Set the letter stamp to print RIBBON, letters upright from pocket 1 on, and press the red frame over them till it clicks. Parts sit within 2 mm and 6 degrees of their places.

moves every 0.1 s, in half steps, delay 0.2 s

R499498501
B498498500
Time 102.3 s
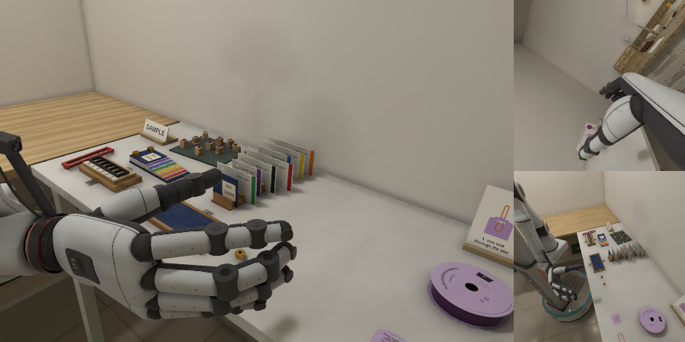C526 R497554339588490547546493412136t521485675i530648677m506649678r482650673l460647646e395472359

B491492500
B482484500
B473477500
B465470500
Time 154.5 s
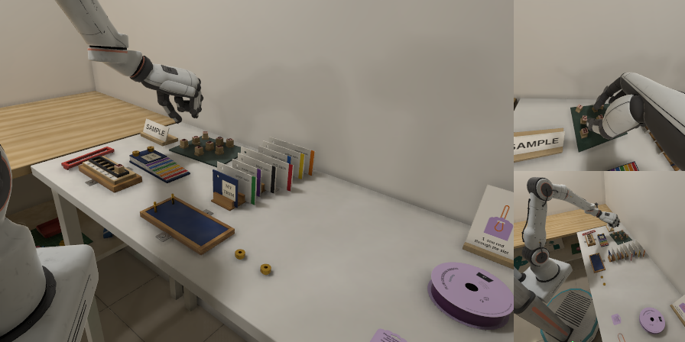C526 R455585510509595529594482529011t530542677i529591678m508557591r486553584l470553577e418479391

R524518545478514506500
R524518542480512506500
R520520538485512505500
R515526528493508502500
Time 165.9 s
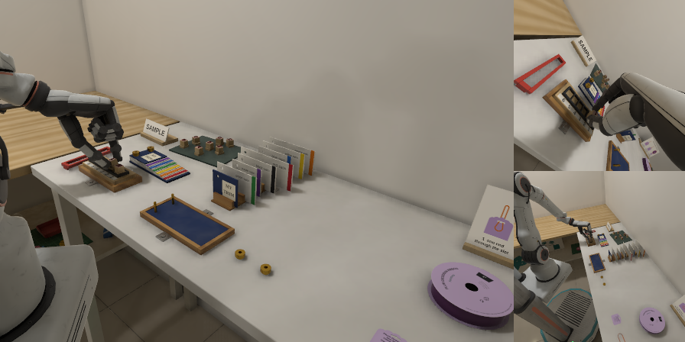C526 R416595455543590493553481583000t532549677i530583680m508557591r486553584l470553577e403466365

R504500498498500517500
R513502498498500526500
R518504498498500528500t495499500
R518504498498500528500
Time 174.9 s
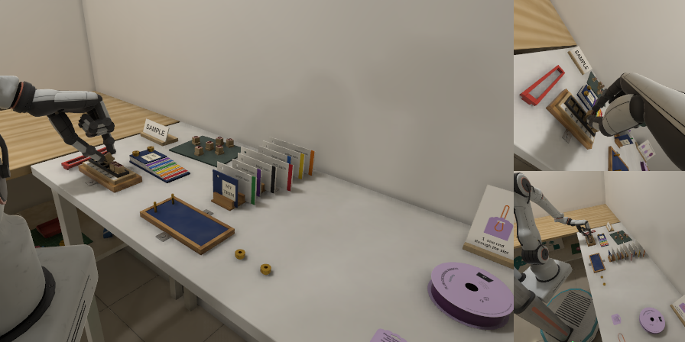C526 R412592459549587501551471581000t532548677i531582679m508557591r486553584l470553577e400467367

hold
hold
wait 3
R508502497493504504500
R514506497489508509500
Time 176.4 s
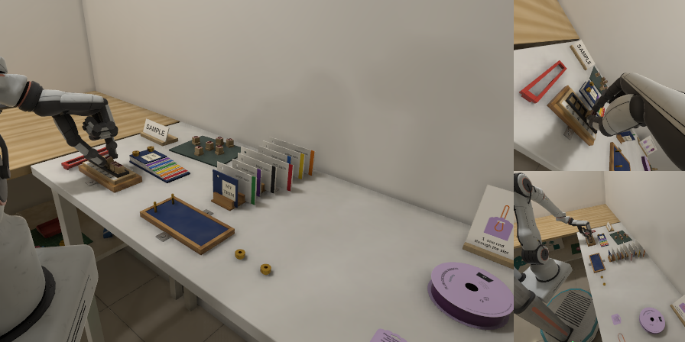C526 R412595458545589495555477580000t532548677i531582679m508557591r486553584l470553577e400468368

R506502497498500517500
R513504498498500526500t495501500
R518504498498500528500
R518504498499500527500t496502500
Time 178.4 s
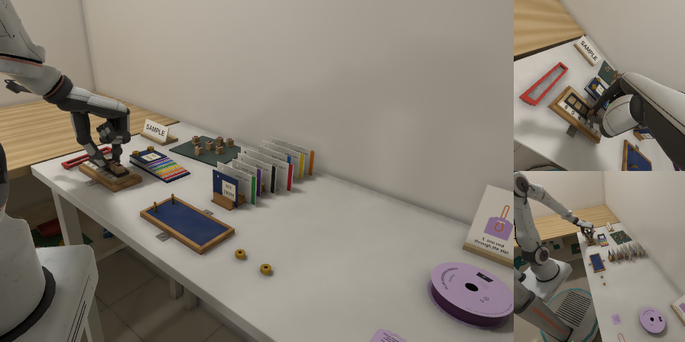C526 R415597458517598493559496581000t530549676i531582679m508557591r486553584l470553577e409464361

Rt501495500i499504500
Rt497500501i500504500
Rt495502501i500504500
Rt496502501i500504500
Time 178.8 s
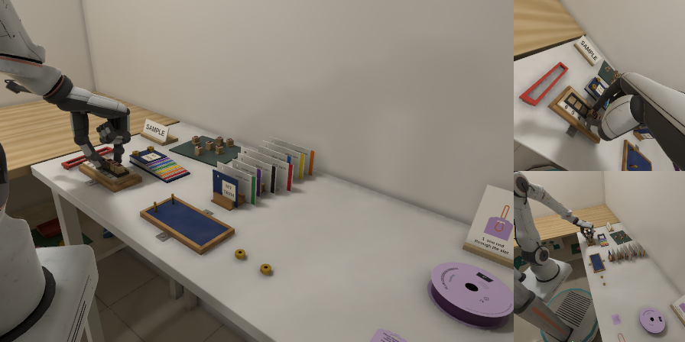C526 R415597458517598493559496581011t535540676i530586679m508557591r486553584l470553577e409464361

Ri500504500
Ri500504500
Rt499500500i500502500
Ri500500499
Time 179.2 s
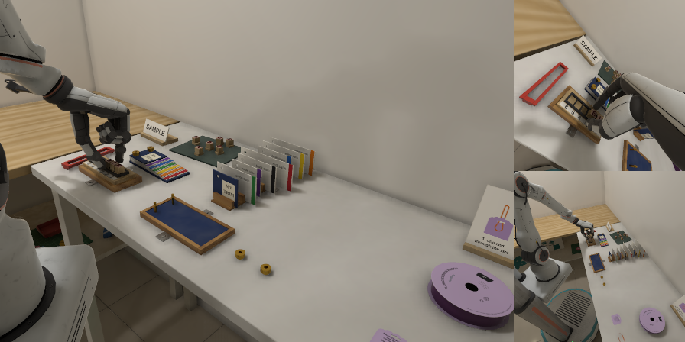C526 R415597458517598493559496581011t530542677i530591679m508557591r486553584l470553577e409464361

Ri500499499
R501494499i500499499
R504476501i500499500
R513456507501502501500i500499500
R542452526509506505500
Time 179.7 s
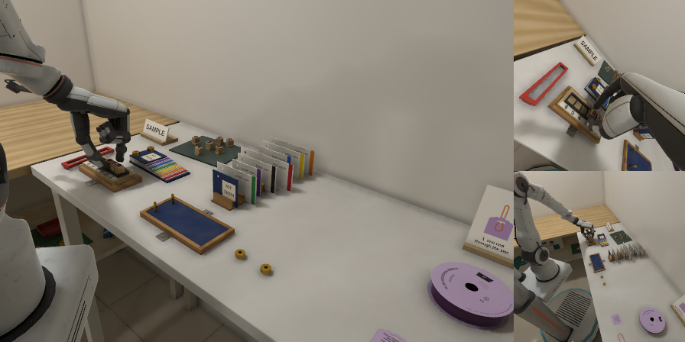C526 R415597458517598493559496581012t529542677i530592678m508557591r486553584l470553577e409464360

R571462544514508508500
R588476552520508508500
R594482555524510506500
R594488549523510505500
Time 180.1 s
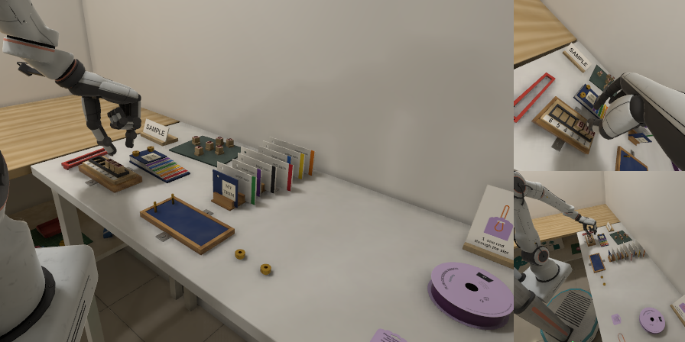C526 R425588465513599499562493578011t529542677i530592678m508557591r486553584l470553577e414463356

R595492551520510502500
R595498551511512502500
R598502553503514503500
R597508555494514503500
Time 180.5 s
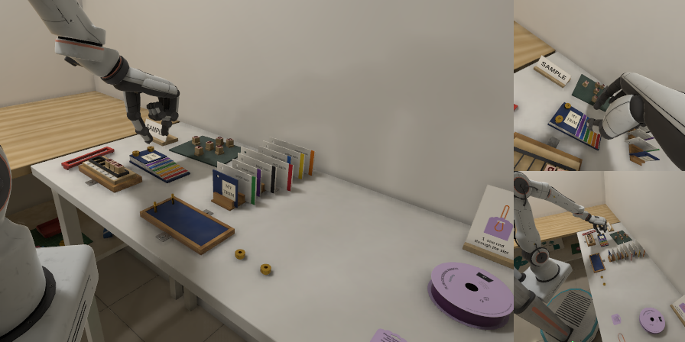C526 R443586476509599511567485572011t529542677i530592678m508557591r486553584l470553577e417463360

R597516555490514502500
R592526554490514505500
R582532550492512506500
R558532535497508503500
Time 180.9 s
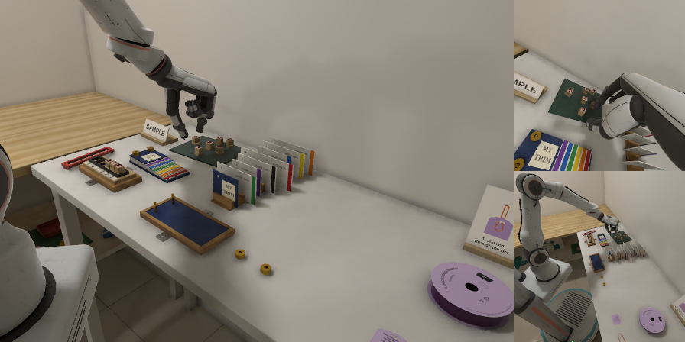C526 R464588488507600507575491566011t529542677i530592678m508557591r486553584l470553577e423469374

R533528517500504500500
R514520505
R506510503
R501504501
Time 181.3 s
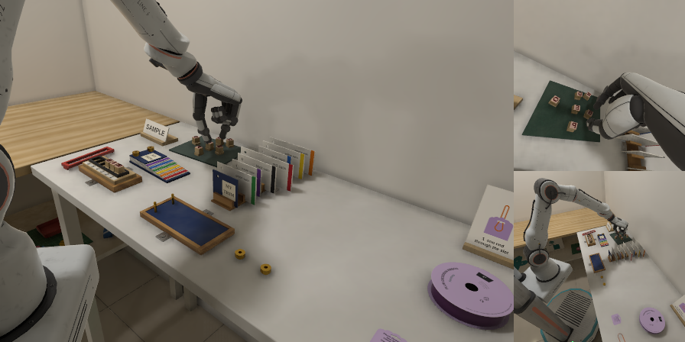C526 R477595496503600501579497561011t529542677i530592678m508557591r486553584l470553577e430477386

R500500500503502500500
hold
hold
hold
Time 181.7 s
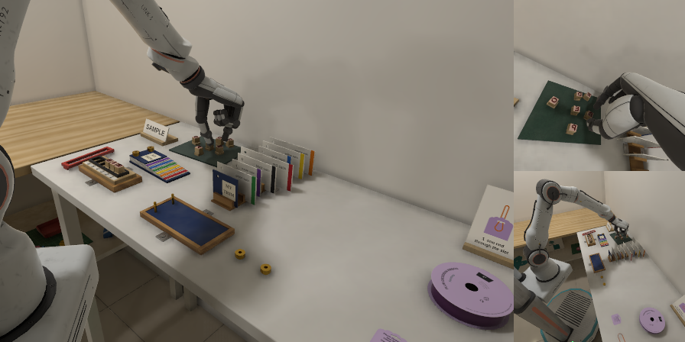C526 R477596496503600503579496561011t529542677i530592678m508557591r486553584l470553577e430477387

hold
hold
hold
R498498496
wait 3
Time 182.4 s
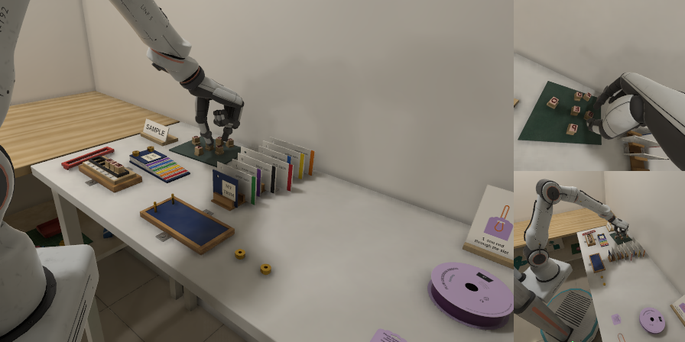C526 R477596496503600503579496561011t529542677i530592678m508557591r486553584l470553577e430477387

R504512504500498500500
R507524510
R506528505
R501518501
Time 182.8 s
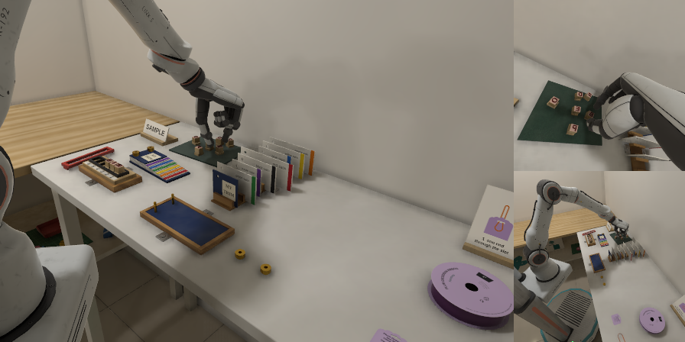C526 R478599497503600502579496561011t529542677i530592678m508557591r486553584l470553577e430479389

R500508497
hold
hold
hold
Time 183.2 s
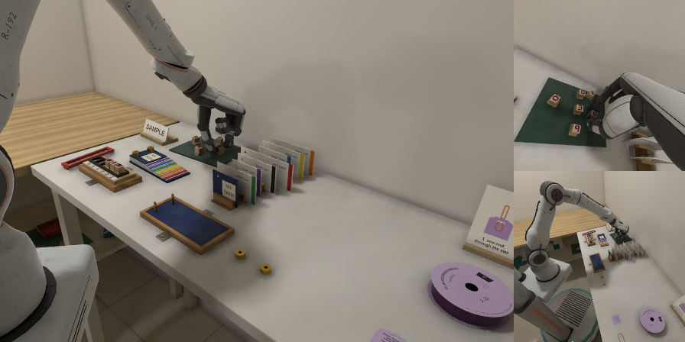C526 R478602498503600503579496561011t529542677i530592678m508557591r486553584l470553577e431480390

Rt500507500i501496500
R499498499
Ri501496500
Ri500496500
Ri500496500
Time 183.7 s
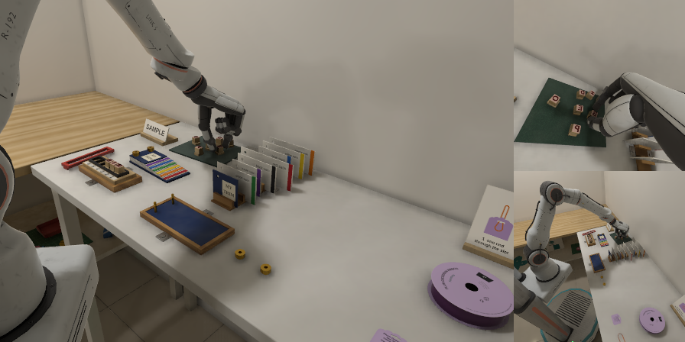C526 R478602498503600503579496561003t529548677i531588678m508557591r486553584l470553577e431480390

Ri500496500
Ri500496500
Rt499501500
Rt499502500i499496500
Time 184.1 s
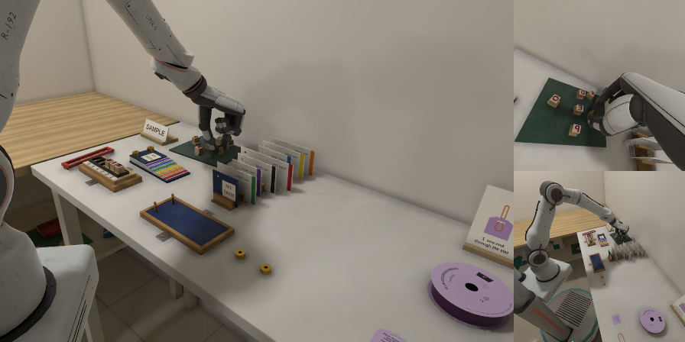C526 R478602498503600503579496561001t529548677i531584679m508557591r486553584l470553577e431480390

Rt501503499
Rt502504499
Rt502505498i499496499
R500494497t502506498i499495499
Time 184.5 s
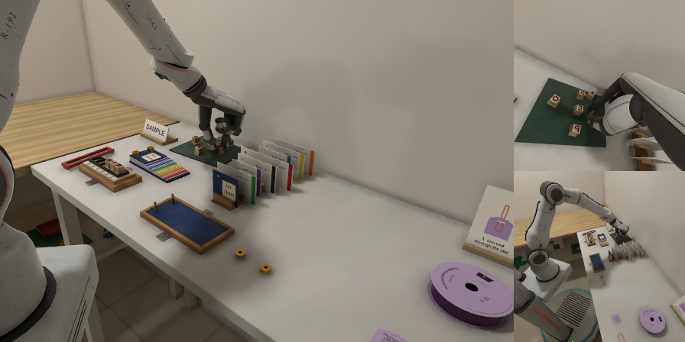C526 R478602498503600503579496561000t529548677i530582679m508557591r486553584l470553577e431480390

R500474497
R494450495
R467438483503496494500
R435442467507492487500
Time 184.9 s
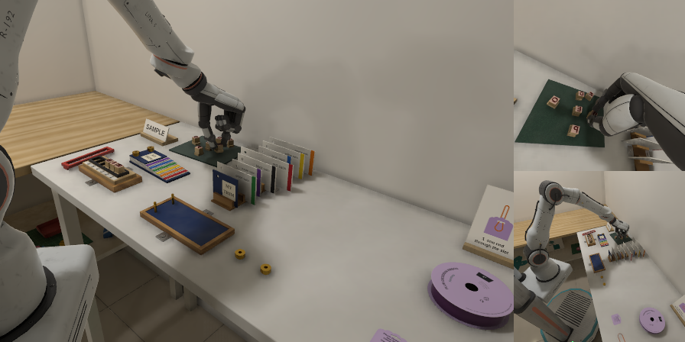C526 R478598498503600503579495561000t531549677i529583680m508557591r486553584l470553577e431479389

R415452456511490486500
R406462451515490487500
R404478448515490490500
R399488449514488491500
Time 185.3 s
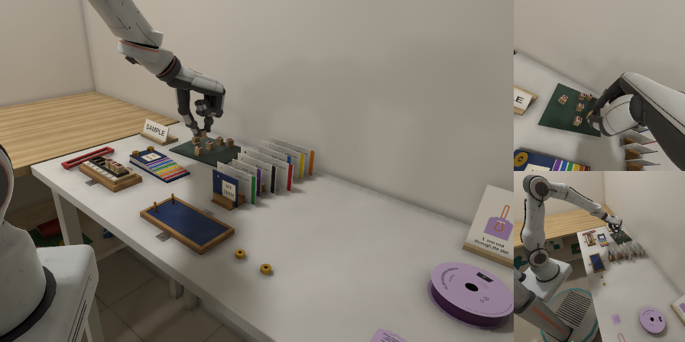C526 R462586490513598512574482565000t531550677i529583680m508557591r486553584l470553577e421469373

R399496452508488494500
R398500454503490494500
R398502454494492492500
R400504455487492491500
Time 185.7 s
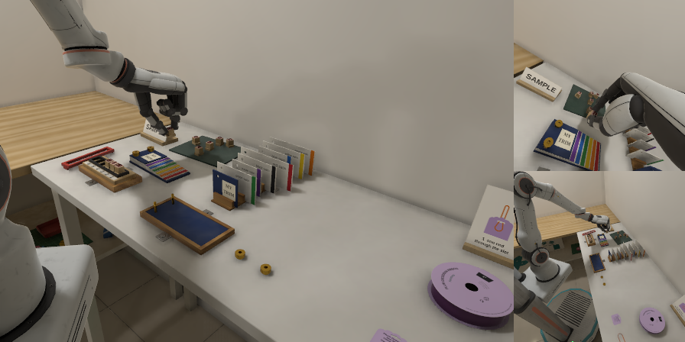C526 R444584481517596521568473568000t531549677i529583680m508557591r486553584l470553577e416465364

R401506454483494486500
R402510449482494484500
R405516446485494483500
R416522449490494485500
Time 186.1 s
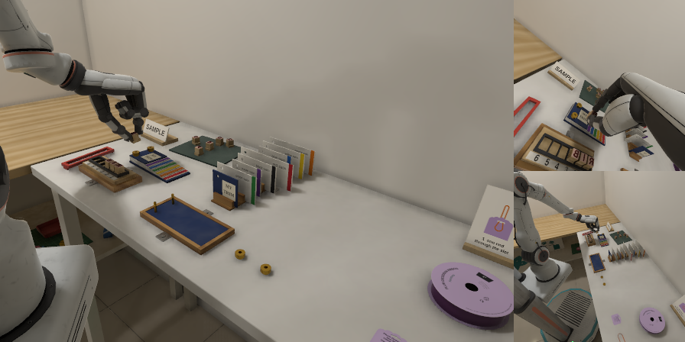C526 R420585470528595514561472574000t531549677i529583680m508557591r486553584l470553577e409464360

R448536465493496490500
R477544484
R496532496
hold
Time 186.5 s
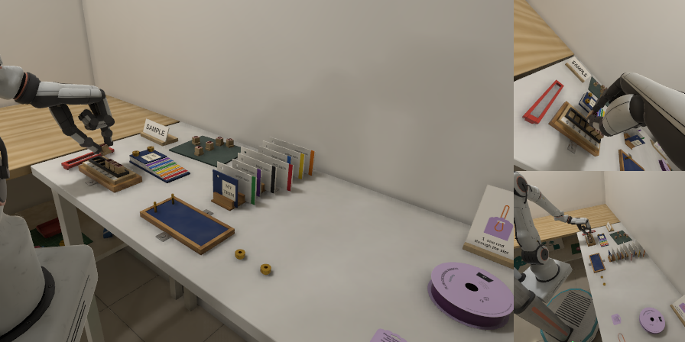C526 R408591462536593510556470577000t531549677i529583680m508557591r486553584l470553577e403466363

hold
hold
hold
hold
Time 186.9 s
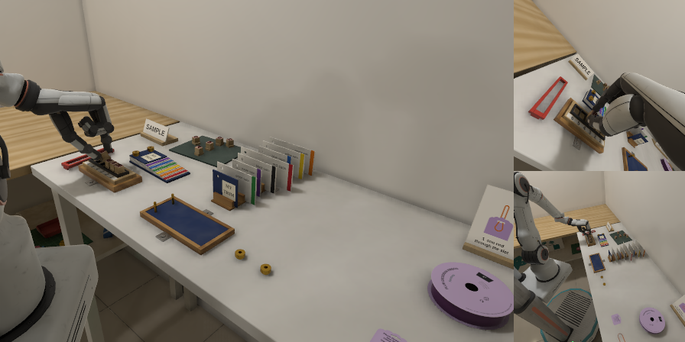C526 R408593462535593510556471577000t531549677i529583680m508557591r486553584l470553577e402466364

hold
R503500500
hold
hold
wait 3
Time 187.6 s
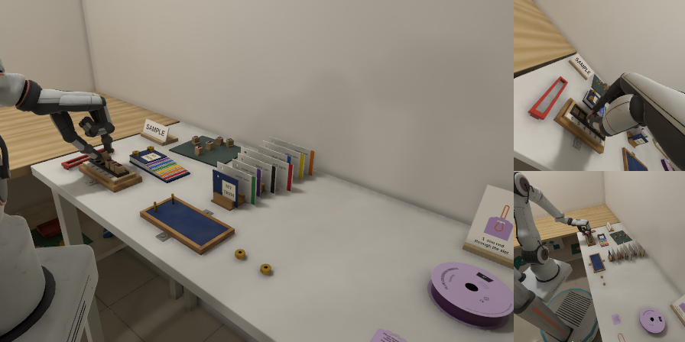C526 R408593462535593510556471577000t531549677i529583680m508557591r486553584l470553577e402466364

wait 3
R505502494503490497500
R508506491503484494500
R508508491501488496500
R503506497
R501504499
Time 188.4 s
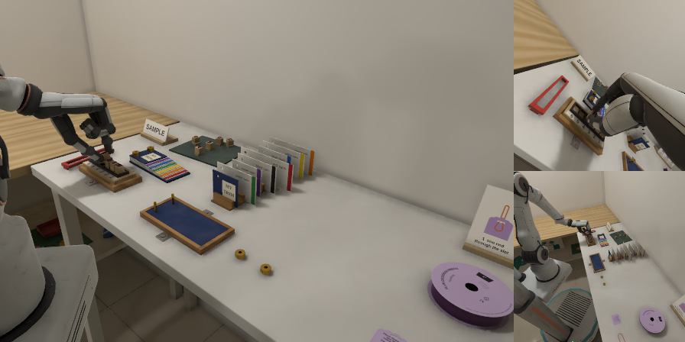C526 R409594461536592513550469581000t531549677i529583680m508557591r486553584l470553577e403466363

R500502500
R497502497
R494500497
R494500497500500503500
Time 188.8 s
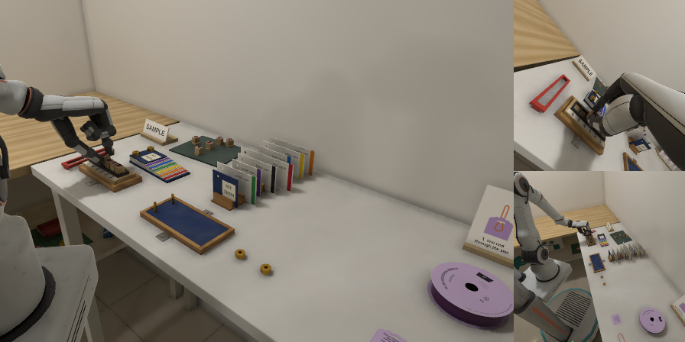C526 R409595461536592513549469581000t531549677i529583680m508557591r486553584l470553577e403466364

R496500499499500507500
R504502498499500516500
R513504498498500526500
R518504498498500528500
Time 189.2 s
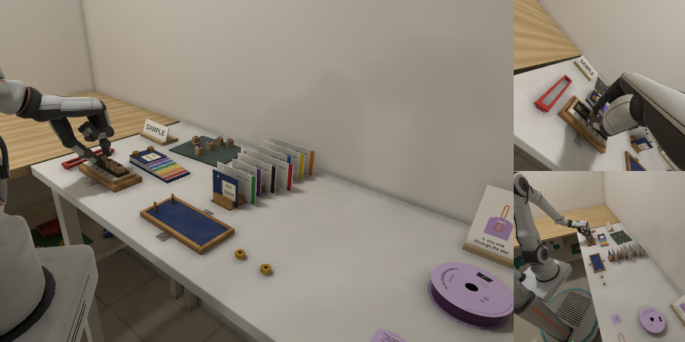C526 R408596461531594513551472581000t531550677i529583680m508557591r486553584l470553577e404465363

R518504498499500527500
R516506498499500524500
R513504498499500518500
R508502500
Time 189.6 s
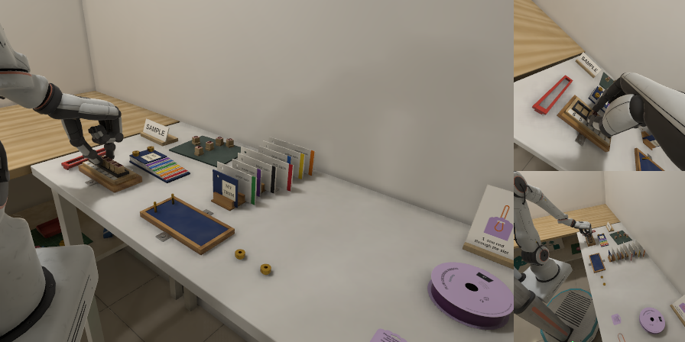C526 R410597461512599512555484582000t531550677i529583680m508557591r486553584l470553577e410463357

Rt496499501
R503500500500500500500t495499501
Rt496499502
Rt498501501
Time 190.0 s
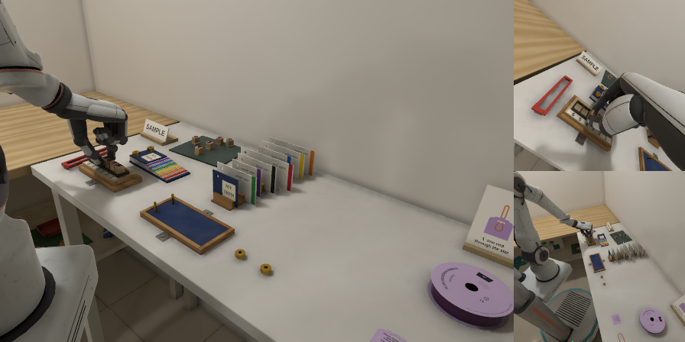C526 R411597461508599512556486582001t530548678i529582680m508557591r486553584l470553577e411463356

Rt502491500i500504500
R501502499t504497498
Rt505497498i499504500
Rt504496498i500504501
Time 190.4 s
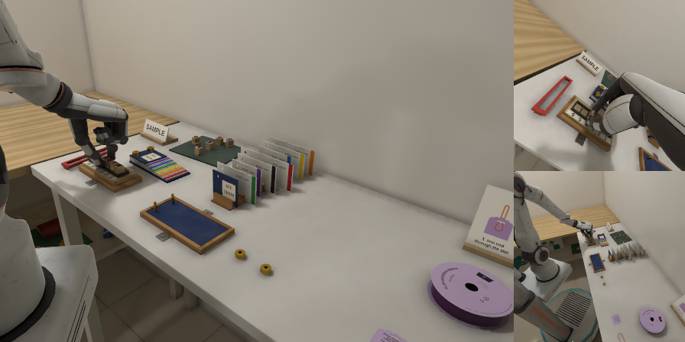C526 R411597461507599511556486582005t530544678i529583679m508557591r486553584l470553577e411463356

Rt502492500i500502501
Rt498496501i501502500
Rt496501501i501504500
Rt496504500
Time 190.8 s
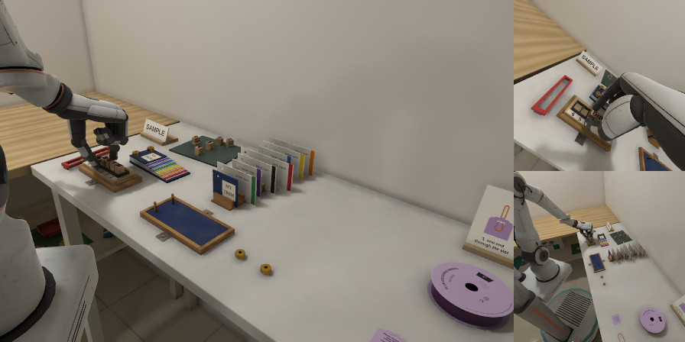C526 R411598461508599511556486582013t535538677i529587680m508557591r486553584l470553577e411463357

Rt497503500
Rt498502500i500504500
hold
Ri500504500
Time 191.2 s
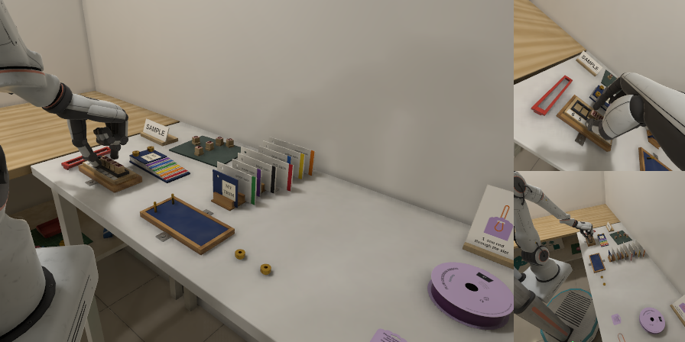C526 R411598461508599512556486582012t530541677i530592680m508557591r486553584l470553577e411463357

hold
R501496499i500501500
R503476500500498500500i500499499
R506456505499496499500i500499499
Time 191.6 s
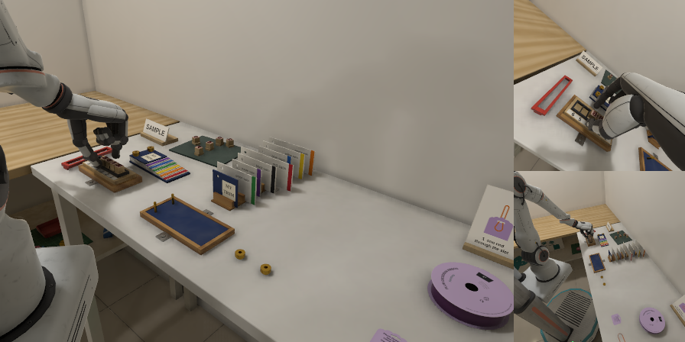C526 R411598461508599512556486582013t529542677i530596680m508557591r486553584l470553577e411463356

R518456525490496493500i500499499
R531468546478494488500i500498499
R539478558470490488500i500497499
R541480558469490490500
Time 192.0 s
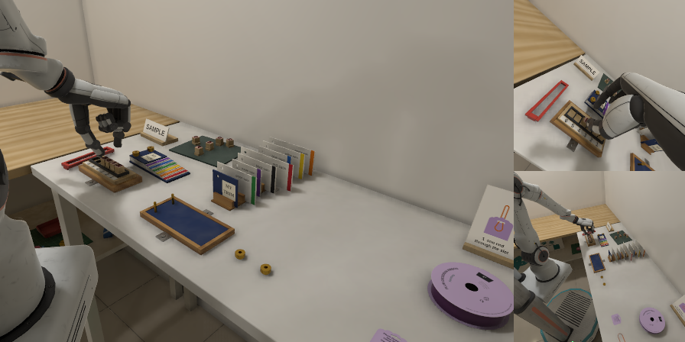C526 R414590465511599507553488584013t529542677i530594679m508557591r486553584l470553577e412462353

R546482557470486494500
R547486555470482500500
R546490554473480505500
R547492555476478508500
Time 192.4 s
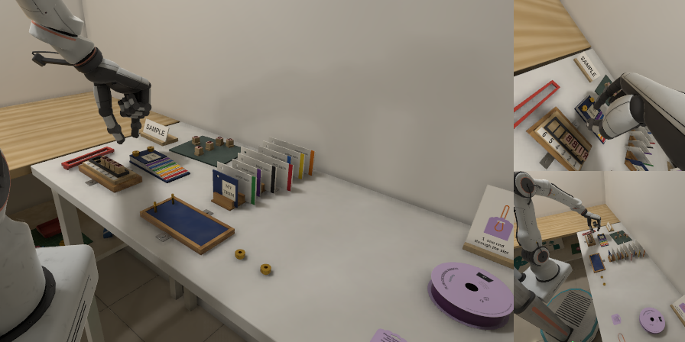C526 R423586476517597485545506589011t529542677i530591678m508557591r486553584l470553577e412465366

R548496551481476512500
R547498547483472515500
R545498542489470514500
R542498540493470516500
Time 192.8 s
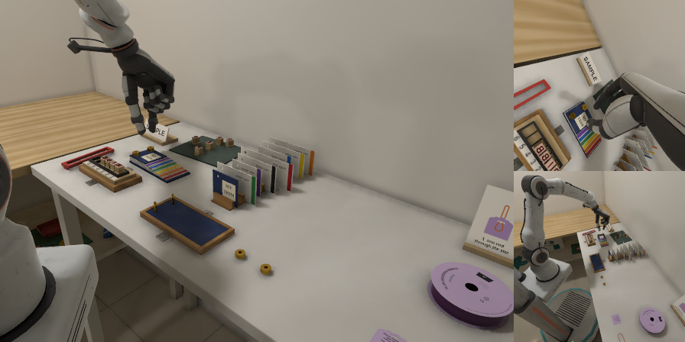C526 R433585488513594469528526592011t529542677i530591678m508557591r486553584l470553577e417471380

R539498537498468517500
R539500537501466517500
R538502533503468517500
R535504530508468515500
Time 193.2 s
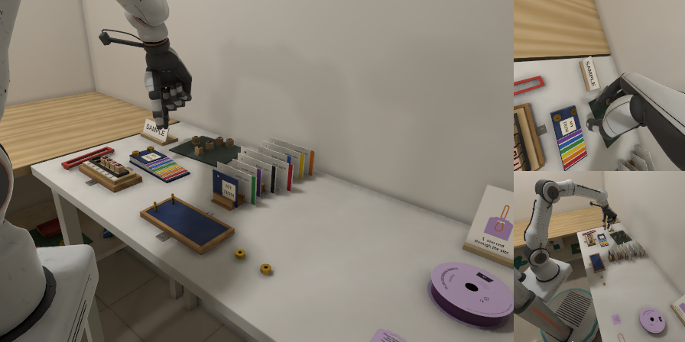C526 R442585498510594467499533594011t529542677i530591678m508557591r486553584l470553577e425480391

R533506529510468515500
R532508527513470515500
R532510527516470515500
R529512525517470514500
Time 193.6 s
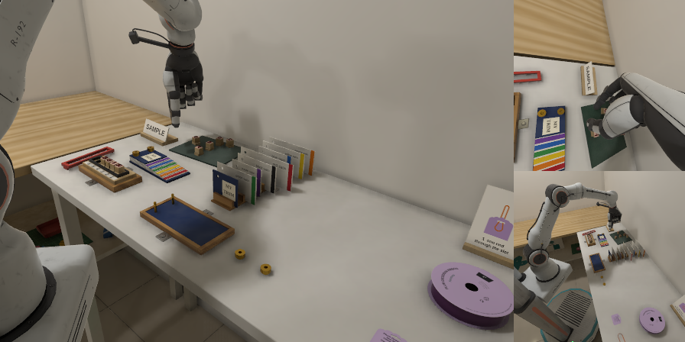C526 R448586505507596473476527593011t529542677i530591678m508557591r486553584l470553577e431485396

R529514522519470512500
R528516520520472511500
R528516520522474509500
R526516519523476508500
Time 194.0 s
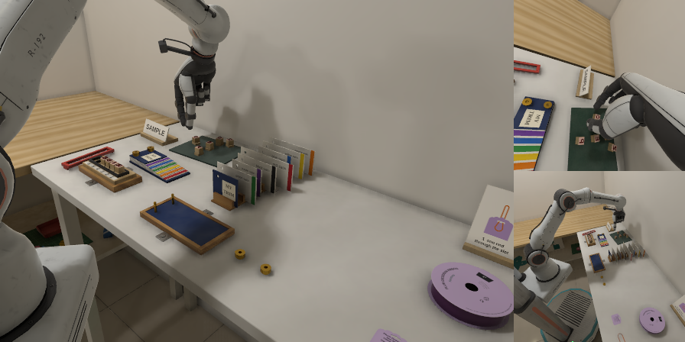C526 R455590512502599489450510586011t529542677i530591678m508557591r486553584l470553577e441493401

R519518515520482505500
R513522509513488504500
R506518505506494503500
R503512500501498501500
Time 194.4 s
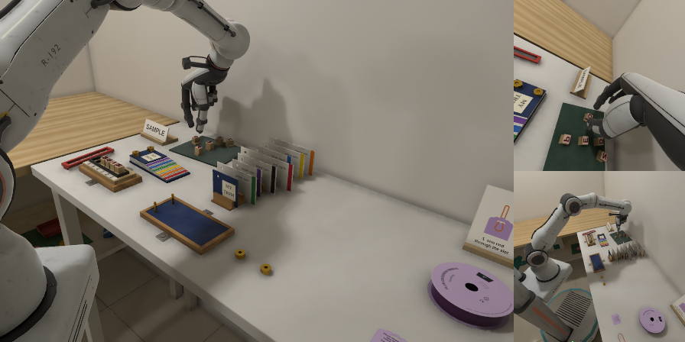C526 R460594517498600502438497579011t529542677i530591678m508557591r486553584l470553577e446498403

R500504497
hold
R499498499501500499500
hold
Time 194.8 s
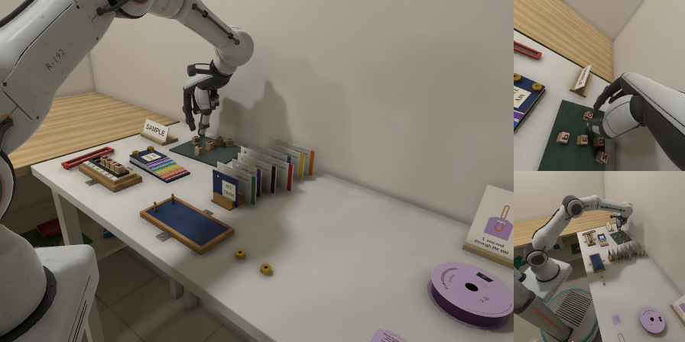C526 R460596517497600503437496578011t529542677i530591678m508557591r486553584l470553577e447500404

hold
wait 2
R498498496
R497498494
hold
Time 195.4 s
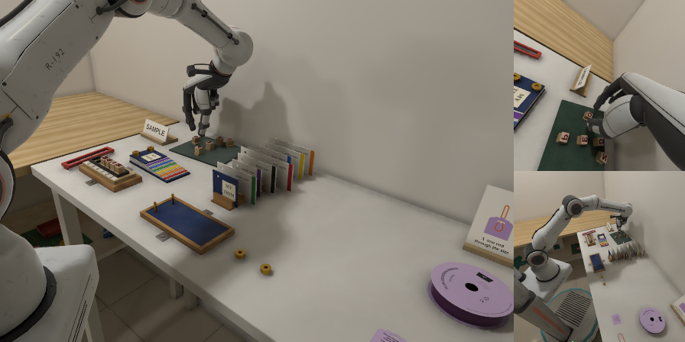C526 R460596517498600503437496578011t529542677i530591678m508557591r486553584l470553577e447499404

hold
R497500500
R493512502501498501500
R490526502500498503500
R493528502
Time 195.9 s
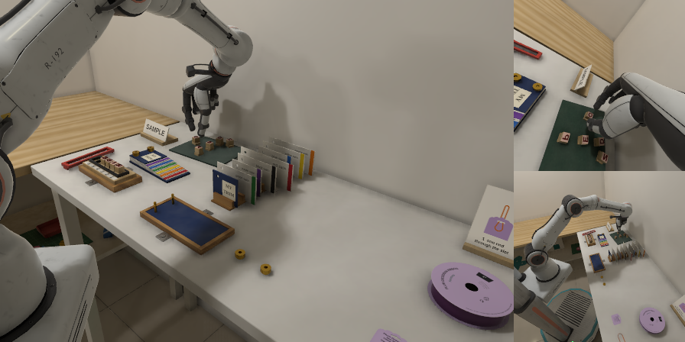C526 R460596517498600504437496578011t529542677i530591678m508557591r486553584l470553577e446500404

R497520500
hold
hold
R500496497
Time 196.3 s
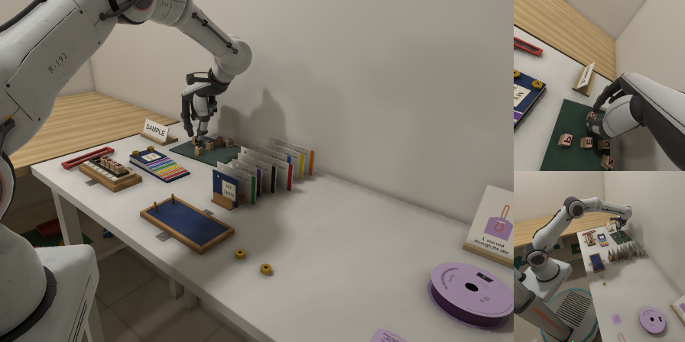C526 R459602518497600503437495577011t529542677i530591678m508557591r486553584l470553577e447502405

hold
Rt500508500i500496500
Ri501496500
Rt500506500i501496500
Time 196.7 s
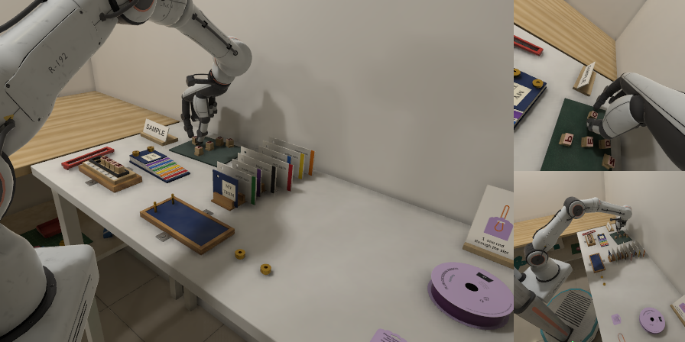C526 R459602518497600503437495577011t529542677i530591678m508557591r486553584l470553577e447502405

Ri500496500
Ri500496500
Ri500496500
Ri500496500
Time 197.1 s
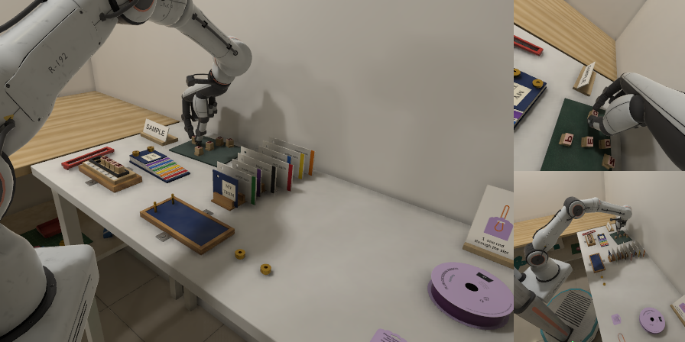C526 R459602518497600503437495577001t529549677i530585678m508557591r486553584l470553577e447502405

hold
Rt500502499i499496500
Rt501503499
hold
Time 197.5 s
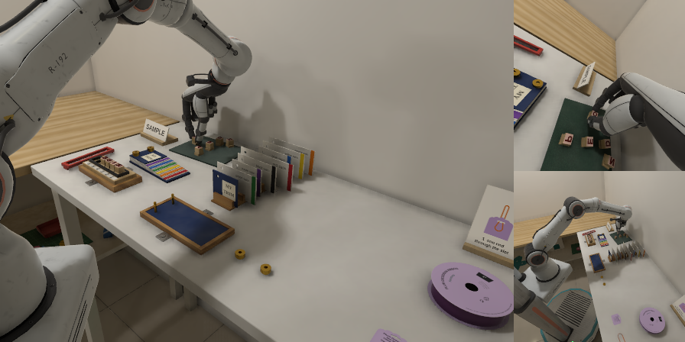C526 R459602518497600503437495577001t529548678i530583679m508557591r486553584l470553577e447502405

Rt502504498i499496499
Rt502505498i500495499
R499494499
R499476499
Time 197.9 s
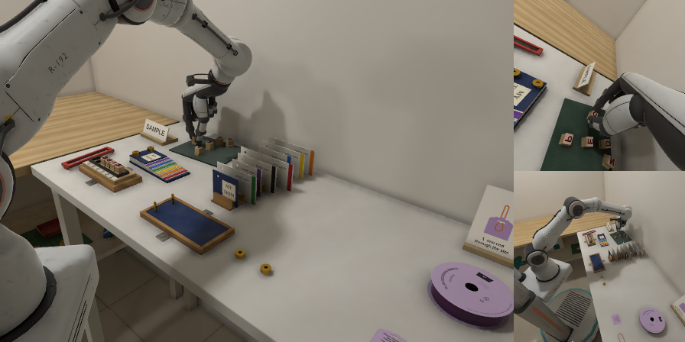C526 R459602518497600503437495577000t530549677i530582679m508557591r486553584l470553577e447502405

R497456494500502500500
R488450483493508499500
R476458472484516496500
R468468464480524492500
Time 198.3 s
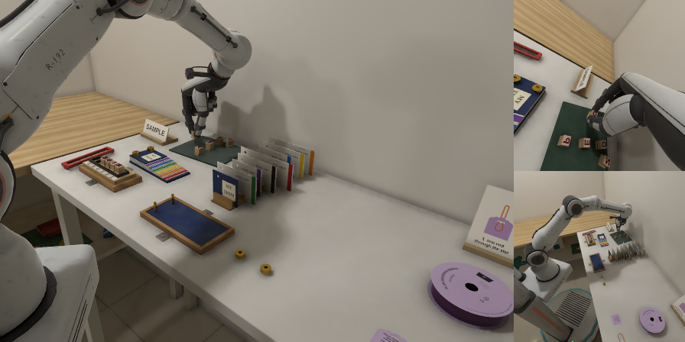C526 R458596517497600503438496578000t531549676i530582680m508557591r486553584l470553577e446500404

R466476460480528492500
R465476459484530491500
R463478457488530489500
R465478456493532488500
